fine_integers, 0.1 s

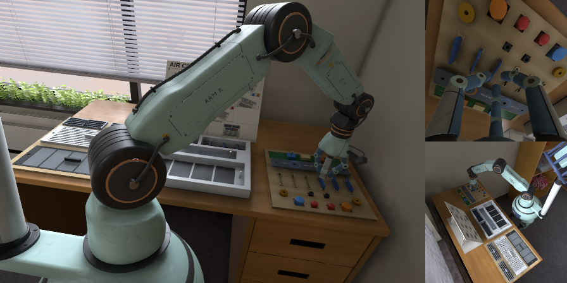R 312 -500 60, 0 -1 -100, -3 100 -1, 21, tips 0 -19 147, 16 9 146, -16 9 147. Base. Camera -364 -177 562, 84 7 -54, 13 -99 7
31248,-50036,6004,463,-31398,134,2134,0,-1889,14678,1600,912,14635,-1626,926,14671,0,0,0

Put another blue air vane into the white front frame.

31249,-50036,5604,460,-31399,139,2166,0,-1897,14677,1614,911,14631,-1578,904,14685,-9,2,-1
